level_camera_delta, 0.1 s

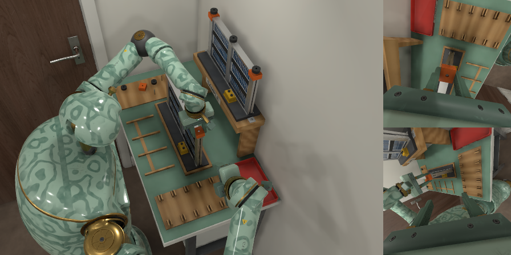R 89 934 541, -25 71 66, 26 70 -66, 69. L 32 1038 792, 10 99 7, -93 12 -35, 32. Base. Camera 1259, 1 79 61, 100 -1 0

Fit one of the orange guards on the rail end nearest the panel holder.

R500500500 L501506500500500500495 B500500500
